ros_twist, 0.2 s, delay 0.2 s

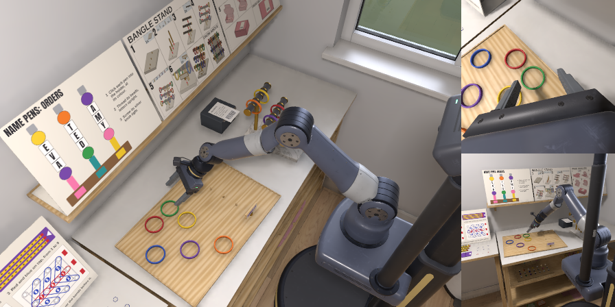R 693 240 875, 42 52 -74, 84 -54 10, 79. Base. Camera 90 815 2078, 34 -54 -77, -85 -53 0

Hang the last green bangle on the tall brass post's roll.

twist: {linear: {x: 0.001, y: 0.015, z: -0.022}, angular: {x: 0.07, y: 0.02, z: -0.02}}
gripper: {position: 0.079}
cmd_vel: {linear: {x: 0.000, y: 0.000}, angular: {z: 0.00}}
